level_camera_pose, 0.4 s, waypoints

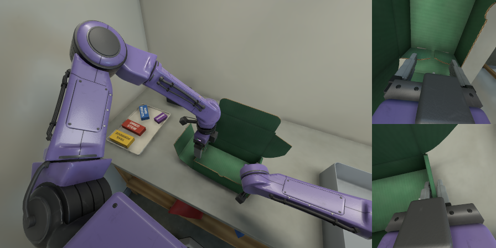R 281 619 278, 39 81 43, 82 -10 -56, 18. L 73 578 383, 0 100 1, -52 1 -86, 83. Base. Head 34 49. Camera 662, 0 75 66, 100 0 0
R570655320539581543582490444018 L518644346500600501448501414083 B500500500 E500500

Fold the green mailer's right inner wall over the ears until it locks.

R571659320541581542581489443014 L518647346500600500449500414084 E499500
